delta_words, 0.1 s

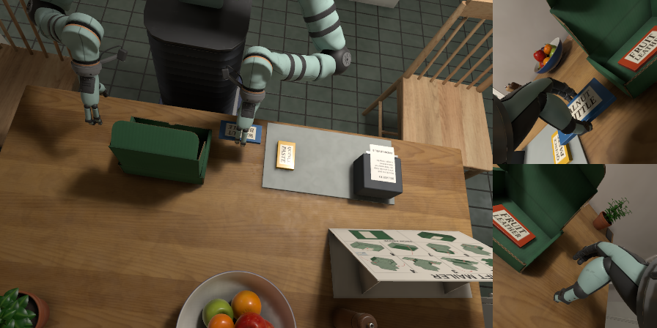R -285 842 452, 2 100 8, -13 8 -99, 68, tips 13 -1 104, 18 80 106, 3 79 105. L 92 871 420, 0 100 0, 10 0 100, 50, tips 13 -9 104, 18 -71 105, 3 -72 105. Base. Camera 977, 12 93 34, 99 -12 0

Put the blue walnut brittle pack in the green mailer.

R right 0 tipaway 0 open 1t500500500i500500500m500499500 L left 53 tipaway 0 close 15t501487499i500508500m500504500
